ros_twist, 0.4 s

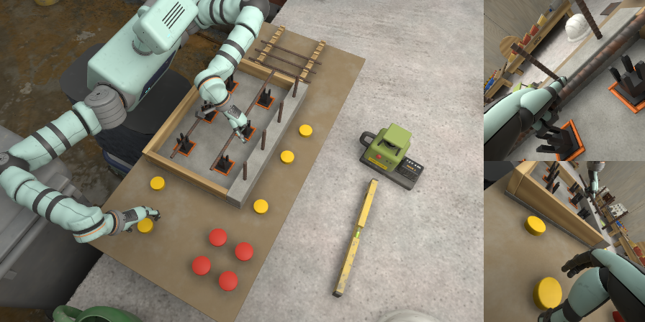R 437 -453 239, 1 0 -100, 50 87 0, 66, tips 12 0 105, 18 78 106, 3 78 106. L 535 -57 262, -5 -1 -100, -99 -11 5, 0, tips 53 -81 67, 19 -38 47, 4 -38 46. Base. Camera 844 -593 1217, -22 41 -88, 88 48 0

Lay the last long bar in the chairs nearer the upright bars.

right_twist: {linear: {x: 0.000, y: 0.000, z: 0.000}, angular: {x: 0.00, y: 0.00, z: 0.00}}
right_gripper: {position: 0.066}
right_thumb: {thumb_x: 0.000, thumb_y: 0.000, thumb_z: 0.000}
right_index: {index_x: 0.000, index_y: 0.000, index_z: 0.000}
right_middle: {middle_x: 0.000, middle_y: 0.000, middle_z: 0.000}
left_twist: {linear: {x: -0.001, y: -0.006, z: -0.028}, angular: {x: 0.00, y: 0.00, z: 0.00}}
left_gripper: {position: 0.000}
left_thumb: {thumb_x: 0.000, thumb_y: 0.000, thumb_z: 0.000}
left_index: {index_x: 0.000, index_y: 0.000, index_z: 0.000}
left_middle: {middle_x: 0.000, middle_y: 0.000, middle_z: 0.000}
cmd_vel: {linear: {x: 0.000, y: 0.000}, angular: {z: 0.000}}
